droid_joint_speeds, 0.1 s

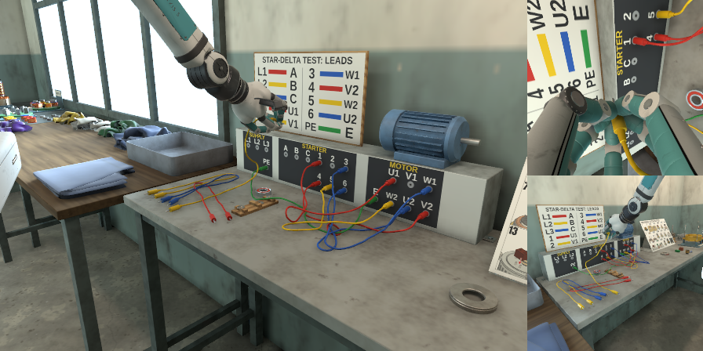R joints -16 30 110 -13 -19 -112, 739 218 232, 79 31 -53, -57 69 -45, 8, tips 0 -9 141, 11 -3 145, 10 10 143, -9 9 143, -9 -3 145. Torso joints 701. Camera 290 -667 403, 40 86 -31, 91 -42 -1

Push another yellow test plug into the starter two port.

[0.31, 0.66, -0.31, -0.21, -0.81, -1.65, 1.00, 0.000, 0.000, 0.000, 0.000, 0.000, 0.000, 0.000, 0.000, 0.000, 0.000, 0.000, 0.000, 0.000, 0.000, 0.000, 0.000]
